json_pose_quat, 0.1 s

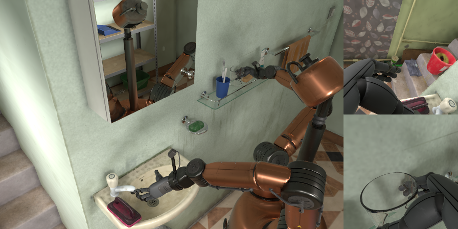R 108 -730 1206, 86 -9 -51, -10 -99 0, 68, tips 13 0 105, 17 81 105, 3 81 105, -11 78 102. L 525 62 1196, 54 -69 -48, -64 -71 30, 81, tips 13 10 103, 18 -89 104, 3 -89 105, -11 -90 102. Camera 406 767 1980, 4 -82 -57, -100 -4 0
{"right": {"position": [0.108, -0.730, 1.206], "rotation": [0.025, 0.867, -0.045, 0.495], "gripper": 0.068, "thumb": [0.013, 0.000, 0.105], "index": [0.017, 0.081, 0.105], "middle": [0.003, 0.081, 0.105], "ring": [-0.011, 0.078, 0.102]}, "left": {"position": [0.525, 0.062, 1.196], "rotation": [0.298, 0.827, -0.237, 0.413], "gripper": 0.081, "thumb": [0.013, 0.010, 0.103], "index": [0.018, -0.089, 0.104], "middle": [0.003, -0.089, 0.105], "ring": [-0.011, -0.090, 0.102]}}

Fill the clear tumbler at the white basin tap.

{"right": {"position": [0.097, -0.717, 1.236], "rotation": [0.025, 0.867, -0.045, 0.496], "gripper": 0.054, "thumb": [0.016, 0.045, 0.096], "index": [0.017, 0.057, 0.106], "middle": [0.004, 0.066, 0.104], "ring": [-0.010, 0.071, 0.102]}, "left": {"position": [0.526, 0.064, 1.196]}}
